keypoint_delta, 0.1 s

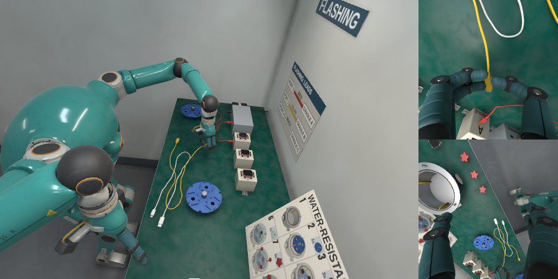R -155 492 207, -1 100 0, -89 0 46, 126, tips 0 -75 146, 12 74 147, -12 74 147. L 53 709 764, 1 100 -3, -54 3 84, 5, tips 0 13 128, 12 -8 129, -12 -11 130. Base. Camera 769, 7 65 75, 99 -10 0

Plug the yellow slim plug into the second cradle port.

R500500500i500500500 L519501491506499496494500502t500489493i500508495m500510494 B500500500
